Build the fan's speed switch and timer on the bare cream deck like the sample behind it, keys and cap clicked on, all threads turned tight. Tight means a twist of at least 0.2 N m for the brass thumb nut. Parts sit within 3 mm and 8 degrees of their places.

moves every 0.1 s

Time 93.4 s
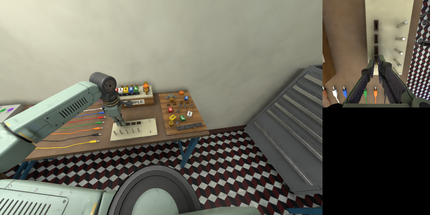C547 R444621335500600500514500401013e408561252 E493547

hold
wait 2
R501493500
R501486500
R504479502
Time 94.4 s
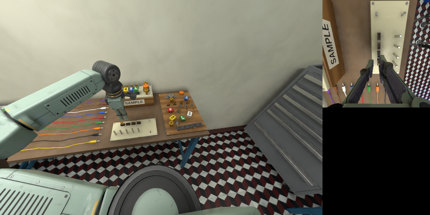C547 R452612339500600500514500401014e410556259 E493547

R553500528
R560500532
R561500533
R562500534
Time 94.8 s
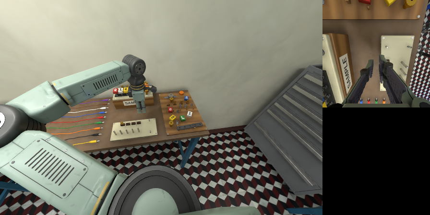C547 R475612351499600500514500401014e417552282 E493547

R563500534
R563500534
R561500533
R559500532
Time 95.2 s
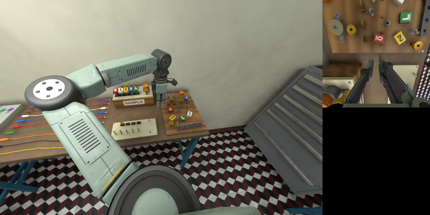C547 R501612365499600499514499401014e434551306 E493547

R554500529
R543501523
R532503518
R517506511
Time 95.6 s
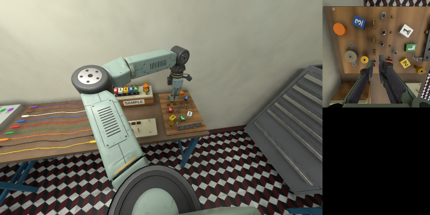C547 R519613375499600499514499401014e449552319 E493547

R508508505
R502507502
hold
R500500500
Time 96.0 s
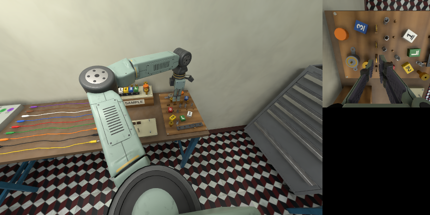C547 R522615376500600500514500401014e451553321 E493547

hold
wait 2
R500502500500499500500
R499506500
R499513500
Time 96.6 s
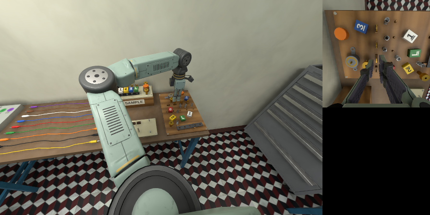C547 R522616376500600500514500401014e451553321 E493547

R500518500
R501517500
R500513500
R500507500
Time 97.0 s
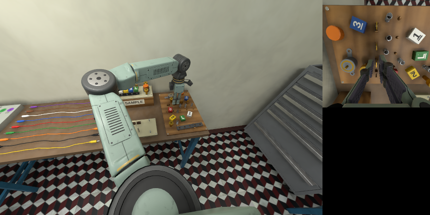C547 R522622376500600500514500401014e450556321 E493547

hold
R500500500
hold
R500500500500500500486
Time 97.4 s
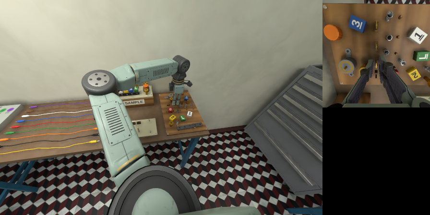C547 R522623376500600500514500401014e450557321 E493547

hold
hold
hold
hold
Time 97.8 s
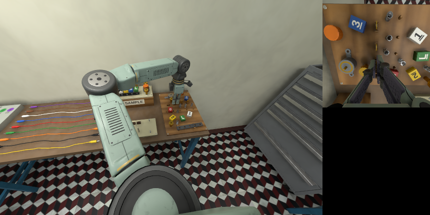C547 R522623376500600500514500401001e450557321 E493547

hold
hold
hold
hold
hold
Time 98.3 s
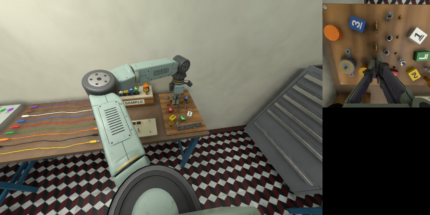C547 R522623376500600500514500401001e450557321 E493547

R500494500
R499486500
R499476500
R497470499
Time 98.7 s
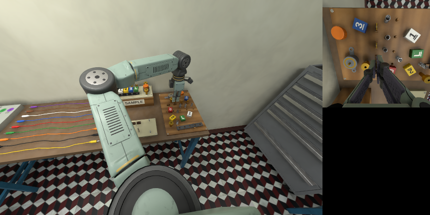C547 R521616376500600500514500401001e450554321 E493547

R491470494
R482476489
R469487482
R457496475
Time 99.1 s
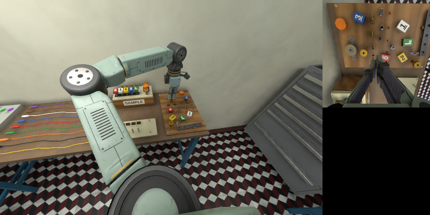C547 R512608371500600501514501401001e444549315 E493547

R448500470
R443500467
R441500466
R440501465
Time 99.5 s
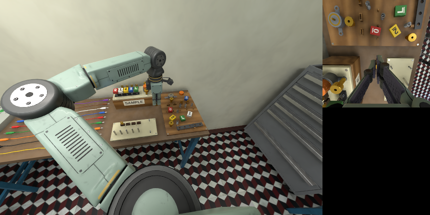C547 R489608357500600501514501401001e427549296 E493547

R440501465
R442500466
R443500467
R447501469
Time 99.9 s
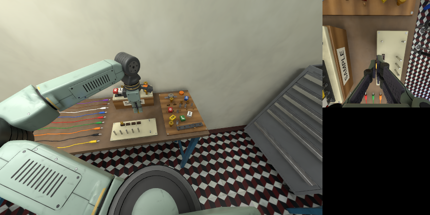C547 R465608344500600501514501401001e414552273 E493547

R455503474
R466506480
R479514488
R489522494
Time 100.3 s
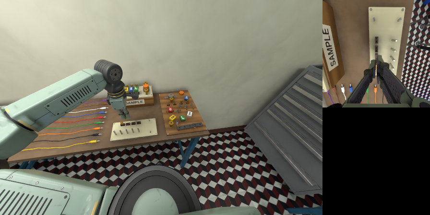C547 R453612336500600500514500401001e409556257 E493547

R496523498
R499518500
R500510500
hold
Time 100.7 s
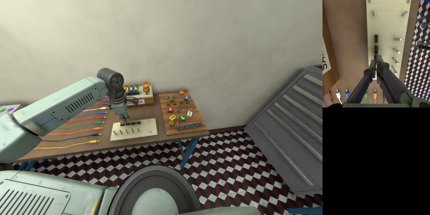C547 R452618336500600500514500401001e408560257 E493547

hold
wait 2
R500501500
R500502501
R500506501
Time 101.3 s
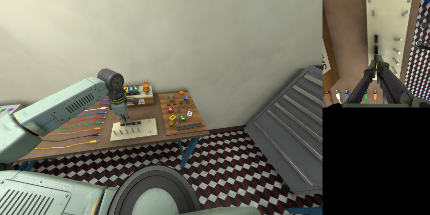C547 R452619336500600500514500401001e408560257 E493547

R500509500500501500500
R500509500
R500507500500500500500
hold
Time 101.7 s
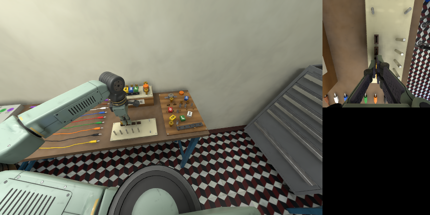C547 R452622336500600500514500401001e408561257 E493547

R500501500
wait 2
R500501500500500500510
R500501500500500500508
hold
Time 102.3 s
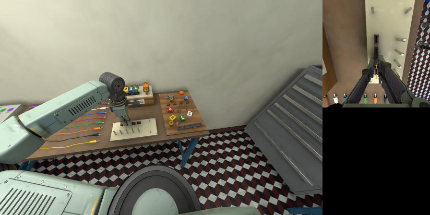C547 R452622336500600500514500401012e408562257 E493547

hold
hold
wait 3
R500493500
R500486500
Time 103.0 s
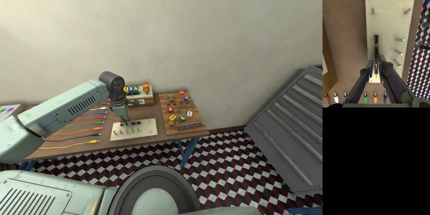C547 R452621336500600500514500401014e408561257 E493547

R501479500
R505477502
R512482506
R521489511
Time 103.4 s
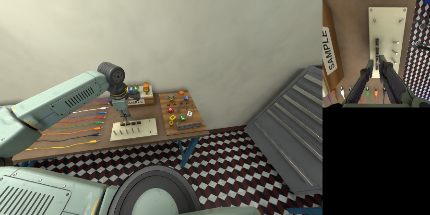C547 R455613338500600500514500401014e409557259 E493547

R533496516
R542499520
R552500525
R558500528
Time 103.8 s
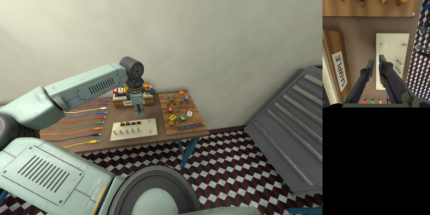C547 R474612347500600500514500401014e414554275 E493547

R560500529
R561500529
R562500529
R562500529
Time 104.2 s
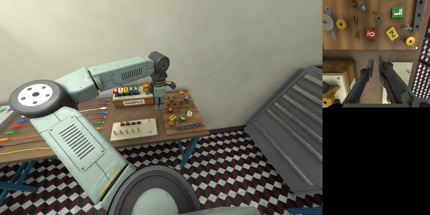C547 R499612358499600499514499401014e427551298 E493547

R562500529
R561500529
R560500529
R559500529
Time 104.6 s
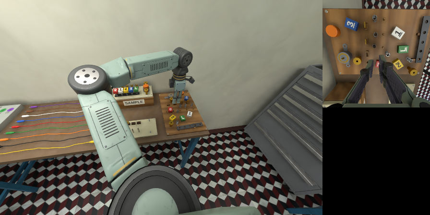C547 R524612370499600499514499401014e447551317 E493547

R553500526
R545501522
R534502517
R523504512
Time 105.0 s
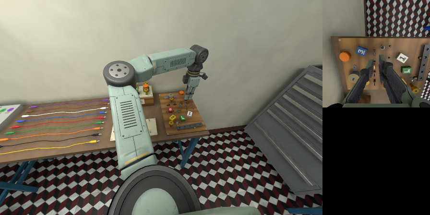C547 R541613378499600499514499401014e465552328 E493547

R512506507
R505508504
hold
hold
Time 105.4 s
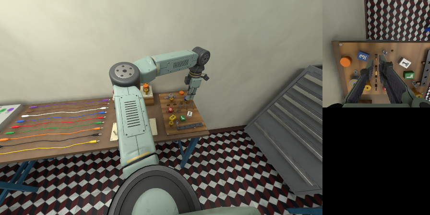C547 R543615379500600500514500401014e469554329 E493547

R500500500
hold
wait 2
R499502500
R499505500
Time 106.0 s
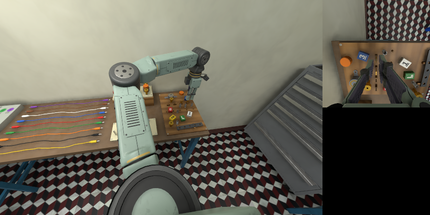C547 R543615379500600500514500401014e468554329 E493547

R500512500
R500518500
R500518500
R500514500
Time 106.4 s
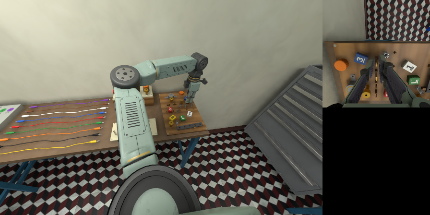C547 R543622379500600500514500401014e468557330 E493547

hold
R500502500
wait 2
R500500500500500500486
hold
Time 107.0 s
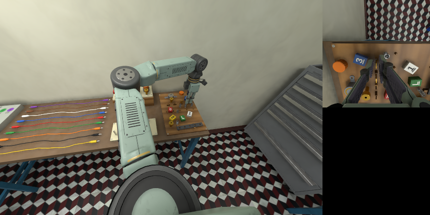C547 R543623379500600500514500401013e468558330 E493547

hold
hold
hold
hold
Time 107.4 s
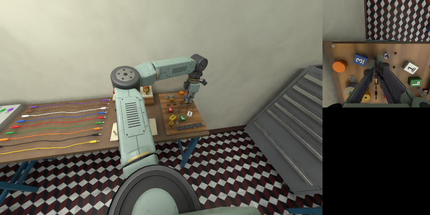C547 R543623379500600500514500401001e468558330 E493547

hold
hold
hold
hold
R500493500
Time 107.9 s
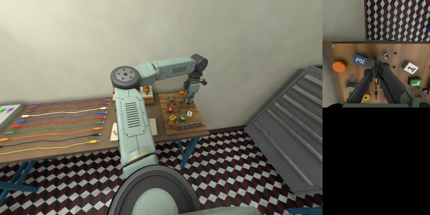C547 R543623379500600500514500401001e468558330 E493547

R500486500
R499475500
R497469499
R490471495
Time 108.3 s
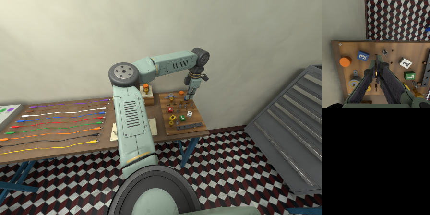C547 R543614379500600500514500401001e468554329 E493547

R482477490
R470487484
R458495479
R448500474
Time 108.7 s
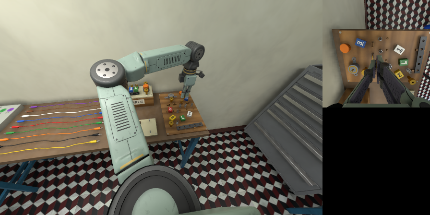C547 R531608373500600501514501401001e456549322 E493547

R442501471
R439501469
R436501468
R436501468
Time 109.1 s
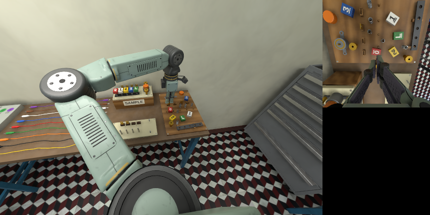C547 R507608361500600501514501401001e435549306 E493547

R437500468
R436500467
R436500467
R439501470
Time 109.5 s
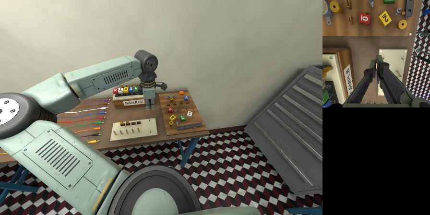C547 R481608348500600501514501401001e418551283 E493547

R446501473
R455502477
R467505483
R480514491
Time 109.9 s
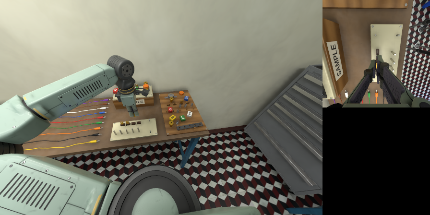C547 R462609339500600500514500401001e411555264 E493547

R489523495
R496524498
R499518499
R500509500
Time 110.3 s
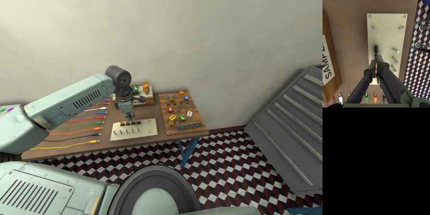C547 R459617337500600500514500401001e409559262 E493547

hold
hold
R500500500
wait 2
R500501500
R500503501
R500506501
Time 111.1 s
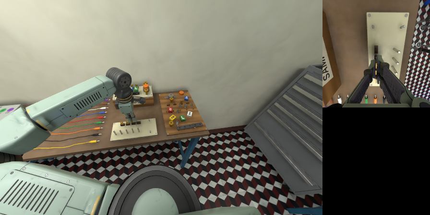C547 R459619337500600500514500401001e409560262 E493547

R500509500
R500509499
R499507500
hold
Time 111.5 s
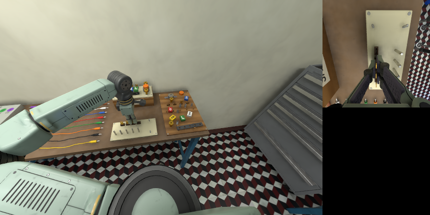C547 R459622337500600500514500401001e409561262 E493547

R500501500
hold
hold
R499501500500500500510
hold
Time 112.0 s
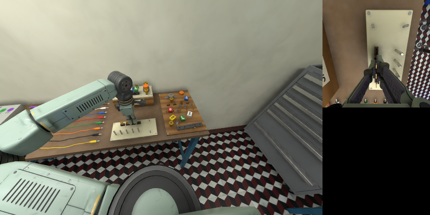C547 R459622337500600500514500401004e409561262 E493547

hold
hold
hold
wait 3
R500493500
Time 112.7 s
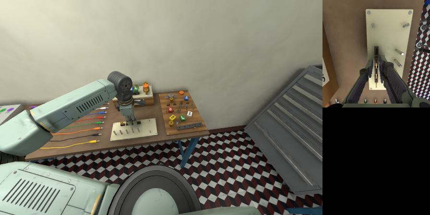C547 R459622337500600500514500401016e409562262 E493547

R501486500
R503479501
R507476504
R516482509
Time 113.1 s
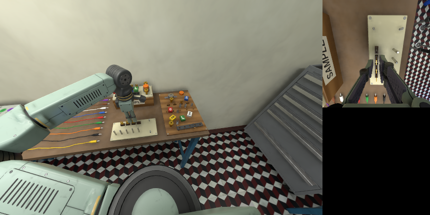C547 R461615338500600500514500401016e410558263 E493547

R526490515
R539497522
R549499528
R556500532
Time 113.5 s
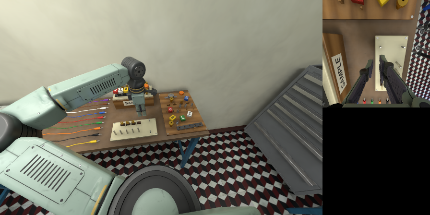C547 R475612346500600500514500401016e415554279 E493547

R558501533
R561500534
R561500534
R559500533
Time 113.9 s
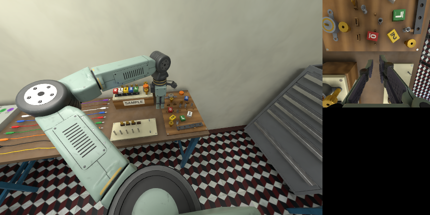C547 R500612360500600499514499401016e430552303 E493547

R559500533
R558500532
R553500530
R542501524
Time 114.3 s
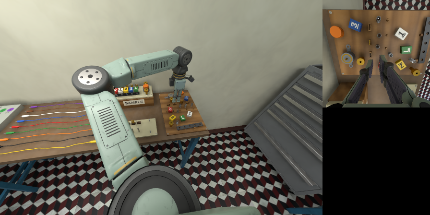C547 R523612373500600499514499401016e450552320 E493547

R530503518
R518507512
R509509506
R502506502
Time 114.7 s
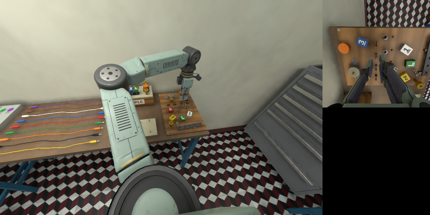C547 R532614378500600500514500401016e459554325 E493547

hold
hold
R500500500
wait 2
R500502500
R500504500
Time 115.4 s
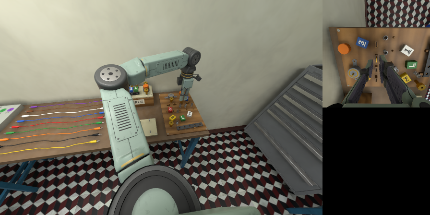C547 R533615378500600500514500401016e459554326 E493547

R500510500
R500514500
R500514500
R500510500
